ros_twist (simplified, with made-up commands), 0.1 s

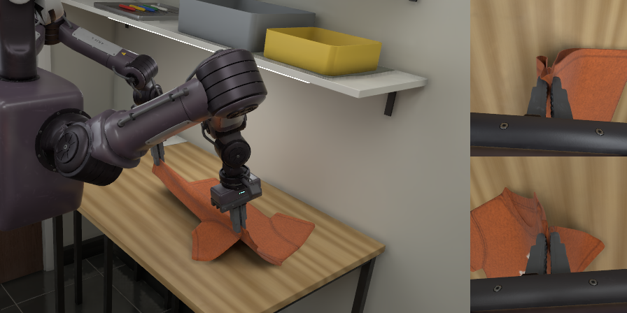R 433 -291 110, 21 -4 -98, -95 21 -21, 5. L 524 118 110, 21 -4 -98, 95 -21 21, 5. Base. Camera -406 -981 722, 70 61 -37, 68 -72 10

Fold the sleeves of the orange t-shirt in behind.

right_twist: {linear: {x: 0.064, y: -0.014, z: 0.076}, angular: {x: -0.02, y: -0.21, z: 0.00}}
right_gripper: {position: 0.000}
left_twist: {linear: {x: 0.062, y: -0.016, z: 0.077}, angular: {x: -0.04, y: -0.22, z: 0.00}}
left_gripper: {position: 0.006}
cmd_vel: {linear: {x: 0.000, y: 0.000}, angular: {z: 0.00}}
